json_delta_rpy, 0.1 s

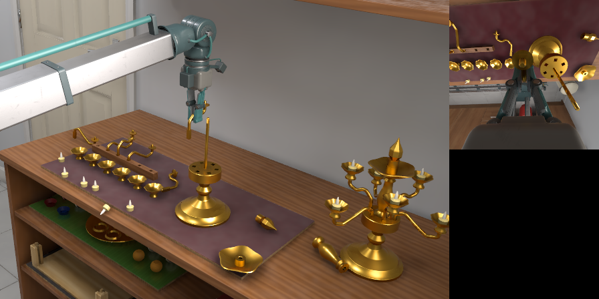R 1002 -121 248, 2 0 -100, -1 -100 0, 7. Base. Camera 53 -962 721, 72 56 -41, 63 -77 7

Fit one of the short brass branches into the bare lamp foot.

{"arm": {"position": {"x": -0.8, "y": -21.6, "z": 11.2}, "grip": 0.00}}
